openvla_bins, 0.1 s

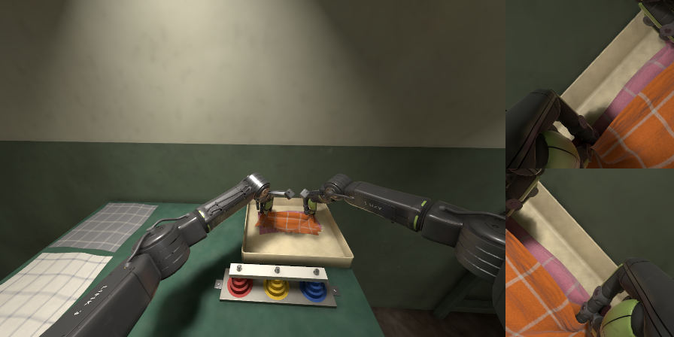R 226 187 693, -1 90 44, -21 -44 88, 0, tips 7 50 118, 21 42 123, 4 63 125, -13 47 122, -28 85 110. L 62 187 701, 1 90 44, -30 42 -86, 0, tips 9 -50 119, 22 -49 125, 4 -67 123, -13 -52 122, -28 -54 109. Base. Camera 1308, 0 -90 -44

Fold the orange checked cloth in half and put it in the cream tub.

128 128 128 128 129 128 0 128 128 128 128 128 128 128 128 128 128 128 128 128 128 128 128 128 128 128 128 128 0 128 128 128 128 128 128 128 128 128 128 128 128 128 128 128 128 128 128
